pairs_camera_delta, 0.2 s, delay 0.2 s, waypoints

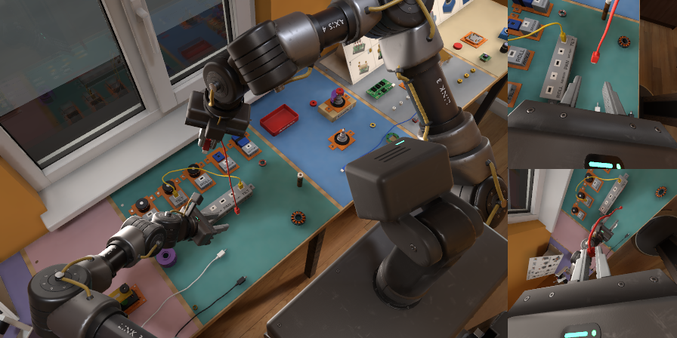R -94 -57 790, -29 45 84, 95 20 23, 13. L -101 154 1126, 58 1 82, 63 62 -46, 40. Base. Camera 1130, -5 -56 -83

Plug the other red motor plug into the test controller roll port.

R: position x=+0 y=+0 z=+0 grip=-13 | L: position x=+29 y=-17 z=+20 rotation rx=+0.1 ry=+0.2 rz=-0.8 grip=-14 | base forward=+0 left=+0 turn_left=+0.0
